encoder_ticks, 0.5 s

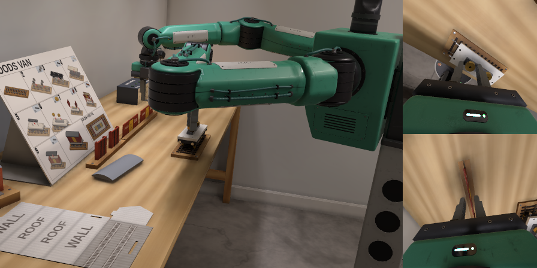R joints 97 -5 -103 47 -76 85 123, 720 73 86, 0 0 -100, -96 -29 0, 21. L joints 87 55 -85 127 90 -93 113, 454 224 80, -1 0 -100, 66 -75 0, 32. Torso joints 586. Base. Camera -123 1309 463, 42 -85 -32, -88 -47 8
3149,1997,872,2586,1186,3010,3451,21,3033,2675,1077,3491,3067,992,3331,32,586,0,0,2048

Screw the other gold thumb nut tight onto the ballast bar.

3148,1997,871,2586,1186,3009,3451,21,3028,2676,1079,3494,3060,994,3773,22,588,0,0,2048
